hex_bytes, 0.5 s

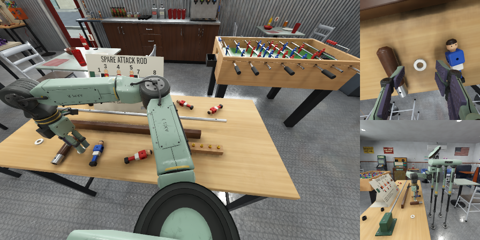R -443 446 268, -2 100 -7, 96 0 -28, 63. Base. Camera 495, 0 74 68, 100 0 0

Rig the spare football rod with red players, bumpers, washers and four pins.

7F780486D8008008009E9800800800
